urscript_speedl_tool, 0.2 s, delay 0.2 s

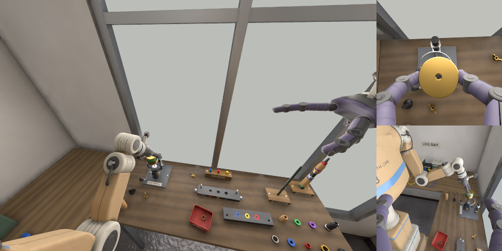R 246 160 226, -95 31 -3, -3 1 100, 126, tips 0 -74 146, 0 74 147. L -193 510 439, 8 87 49, 99 0 -16, 43, tips 0 29 146, 0 -30 146. Base. Camera 740, 0 58 81, 100 0 0

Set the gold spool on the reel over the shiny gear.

speedl(in_tool([0.000, -0.002, 0.000, 0.00, 0.00, 0.00]), a=5) # right
rq_move(0) # right
set_thumb([0.000, 0.000, 0.000]) # right
set_index([0.000, 0.000, 0.000]) # right
speedl(in_tool([0.001, 0.000, 0.003, 0.00, 0.00, 0.00]), a=5) # left
rq_move(199) # left
set_thumb([0.000, 0.000, 0.000]) # left
set_index([0.000, 0.000, 0.000]) # left
set_base([0.000, 0.000, 0.00])
